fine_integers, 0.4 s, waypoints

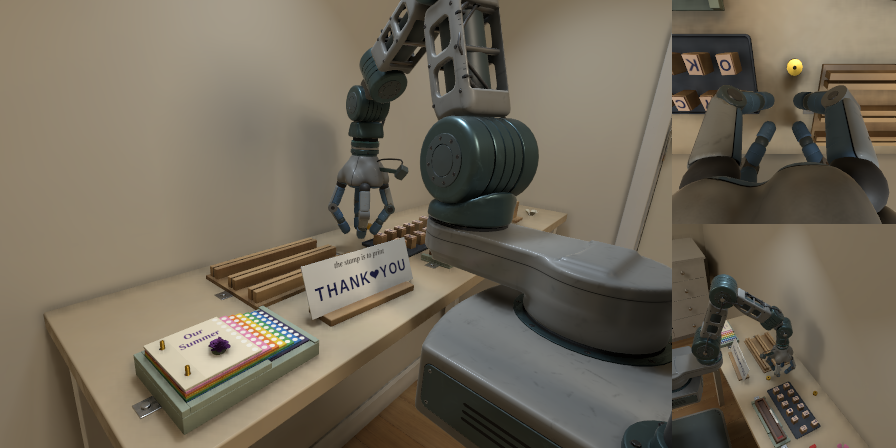R 533 -83 864, 0 0 -100, 60 80 0, 42, tips 0 -31 158, 30 0 158, 0 30 157, -30 0 158. Base. Camera -45 471 1106, 74 -61 -29, -63 -77 4
53321,-8306,86371,-10019,-29752,-43,4195,0,-3063,15771,3020,0,15764,0,3032,15741,-3035,0,15763,0,0,0

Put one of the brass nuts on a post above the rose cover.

52922,-8230,86366,-10407,-29619,-43,3837,0,-2763,15771,2720,0,15764,0,2732,15741,-2735,0,15763,-1,0,-4
